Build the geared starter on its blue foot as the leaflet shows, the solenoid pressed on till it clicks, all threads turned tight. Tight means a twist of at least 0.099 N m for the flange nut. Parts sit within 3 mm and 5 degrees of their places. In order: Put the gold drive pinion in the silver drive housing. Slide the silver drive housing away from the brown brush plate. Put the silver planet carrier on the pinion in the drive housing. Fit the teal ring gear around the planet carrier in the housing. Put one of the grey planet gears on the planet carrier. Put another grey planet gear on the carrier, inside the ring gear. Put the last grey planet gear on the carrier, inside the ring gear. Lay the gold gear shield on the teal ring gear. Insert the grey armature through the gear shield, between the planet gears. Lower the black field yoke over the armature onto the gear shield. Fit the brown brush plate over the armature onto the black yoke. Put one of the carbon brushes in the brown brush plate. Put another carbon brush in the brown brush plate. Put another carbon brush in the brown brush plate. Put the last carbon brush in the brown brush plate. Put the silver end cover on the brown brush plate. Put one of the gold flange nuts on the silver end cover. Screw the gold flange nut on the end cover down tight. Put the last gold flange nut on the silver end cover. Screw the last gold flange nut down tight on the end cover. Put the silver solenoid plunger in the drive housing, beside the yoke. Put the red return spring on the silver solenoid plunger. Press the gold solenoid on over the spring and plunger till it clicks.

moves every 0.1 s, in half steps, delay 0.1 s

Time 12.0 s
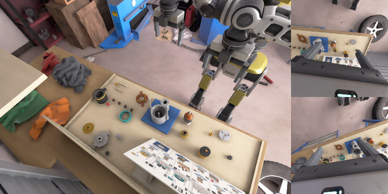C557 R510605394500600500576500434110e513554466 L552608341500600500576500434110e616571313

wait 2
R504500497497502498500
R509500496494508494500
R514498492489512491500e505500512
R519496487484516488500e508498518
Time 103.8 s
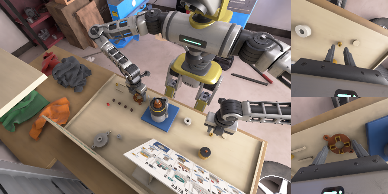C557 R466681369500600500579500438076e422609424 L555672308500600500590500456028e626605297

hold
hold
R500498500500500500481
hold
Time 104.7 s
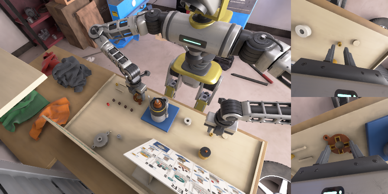C557 R466678369500600500580500440060e422608424 L555672308500600500590500456028e626605297

R514428492500478500500
R526412487500468500500
R539410483502464501500e501460450
R548414479502464501500e503454437 Le498494499
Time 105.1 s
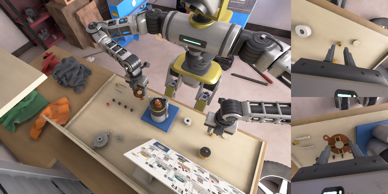C557 R471661366500600500591500458060e421601418 L555672308500600500590500456028e626604297

R554418473500464500500
R558420471500464500500
R559424464501462498500
R560432458501462498500
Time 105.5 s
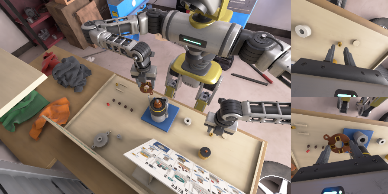C557 R482645361499600500598501481060e423594406 L555672308500600500590500456028e625604297

R556442442500464500500
R549454429500464500500
R531472421498466499500
R512488422498470499500
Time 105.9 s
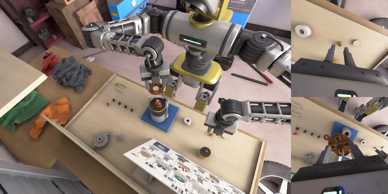C557 R493633347500600501600500510060e432587387 L555672308500600500590500456028e625604297

R500498438498478499500
R496504459500486500500
R496504479
R497502494499498502500
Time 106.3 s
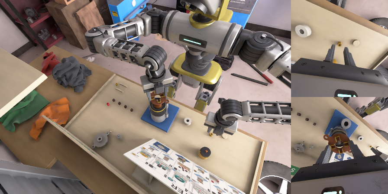C557 R494633335500600501597500524060e437587379 L555672308500600500590500456028e625604297

hold
hold
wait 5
R500508500
R499516497e495502504
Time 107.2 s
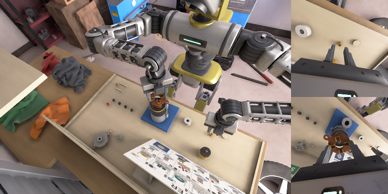C557 R493633335499600500597501525060e437587379 L555672308500600500590500456028e625604297

R499518497
R500514500
R500510500
hold
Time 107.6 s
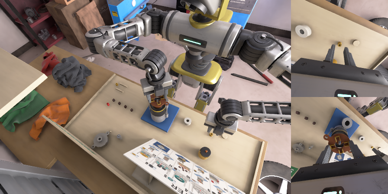C557 R493636335499600500597501524060e437588379 L555672308500600500590500456028e625604297

R500500500498500499500
hold
hold
hold
